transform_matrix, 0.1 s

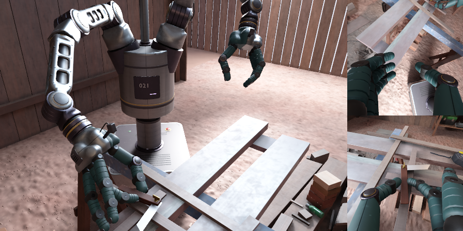R 1075 -46 808, 46 65 -61, 84 -54 5, 17, tips 0 -27 231, 37 134 229, 0 18 234, -37 124 232. L 538 413 958, 55 -26 -79, -20 -96 18, 66, tips 0 49 232, 37 -46 235, 0 -46 234, -37 -46 234. Camera 1734 4 1393, -89 9 -45, 10 100 0
right matrix: 0.293 0.840 0.456 1.075 0.537 -0.539 0.649 -0.046 0.791 0.054 -0.610 0.808; gripper: 0.017; thumb: 0.000 -0.027 0.231; index: 0.037 0.134 0.229; middle: 0.000 0.018 0.234; ring: -0.037 0.124 0.232
left matrix: 0.807 -0.204 0.554 0.538 -0.063 -0.963 -0.262 0.413 0.587 0.176 -0.790 0.958; gripper: 0.066; thumb: 0.000 0.049 0.232; index: 0.037 -0.046 0.235; middle: 0.000 -0.046 0.234; ring: -0.037 -0.046 0.234

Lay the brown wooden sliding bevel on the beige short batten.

right matrix: 0.294 0.838 0.459 1.076 0.536 -0.542 0.648 -0.046 0.792 0.056 -0.608 0.804; gripper: 0.002; thumb: 0.000 -0.001 0.221; index: 0.037 0.142 0.224; middle: 0.000 -0.020 0.214
left gripper: 0.067; thumb: 0.000 0.048 0.232; index: 0.037 -0.047 0.234; middle: 0.000 -0.047 0.235
